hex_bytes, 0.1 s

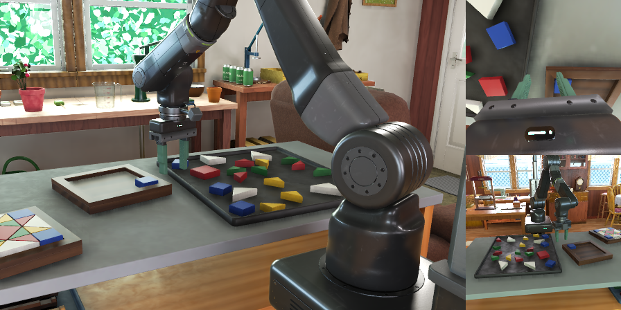R -137 344 1136, 0 100 0, -68 0 -73, 53. Base. Camera 1278, 1 26 96, 100 -2 0

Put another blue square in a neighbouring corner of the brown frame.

8C874A7FB7FD80078E83D800800800
